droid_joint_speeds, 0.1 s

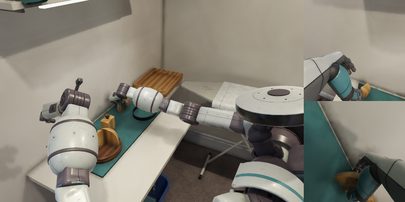R joints 100 17 -41 42 7 -65 -1, 1085 -371 51, 5 -61 -79, 100 9 0, 61, tips 21 18 153, 30 99 155, 6 99 154. L joints 124 51 -71 96 61 -72 94, 899 227 360, 36 -50 -79, -82 -58 0, 64, tips 22 -16 153, 30 -100 154, 5 -100 155. Torso joints 388. Base. Camera 129 717 936, 46 -72 -52, -85 -53 -1

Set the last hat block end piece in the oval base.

[0.00, 0.00, 0.00, 0.00, 0.00, 0.00, 0.00, 0.52, 0.000, 0.030, 0.000, 0.000, -0.033, 0.002, 0.000, -0.033, 0.001, 0.00, 0.00, 0.00, 0.00, 0.00, 0.00, 0.00, 0.46, 0.000, 0.000, 0.000, 0.000, 0.000, 0.000, 0.000, 0.000, 0.000, 0.000, 0.000, 0.000, 0.00]
